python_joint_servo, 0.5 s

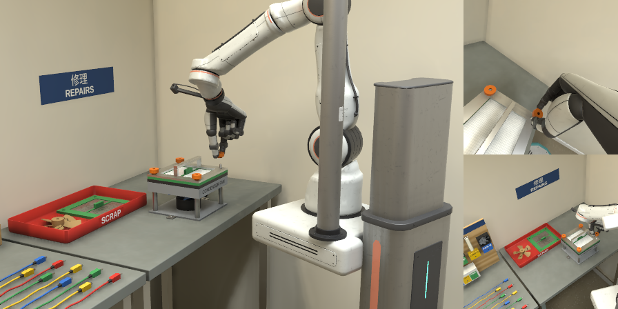R joints -20 0 124 -64 72 90, 516 23 183, 2 0 -100, 40 -92 1, 11, tips 22 43 176, 22 86 178, 9 64 89, -15 60 80, -31 59 72. Torso joints 539. Base. Camera -953 1188 605, 75 -62 -23, -64 -77 0
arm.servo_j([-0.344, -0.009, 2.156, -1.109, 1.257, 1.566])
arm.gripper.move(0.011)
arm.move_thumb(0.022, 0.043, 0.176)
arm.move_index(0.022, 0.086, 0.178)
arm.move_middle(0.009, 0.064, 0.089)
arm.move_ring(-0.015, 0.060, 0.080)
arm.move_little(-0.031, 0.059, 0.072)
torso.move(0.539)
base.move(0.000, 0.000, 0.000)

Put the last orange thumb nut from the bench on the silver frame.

arm.servo_j([-0.342, 0.016, 2.176, -1.108, 1.226, 1.601])
arm.gripper.move(0.000)
arm.move_thumb(0.024, 0.061, 0.171)
arm.move_index(0.025, 0.070, 0.173)
arm.move_ring(-0.014, 0.060, 0.080)
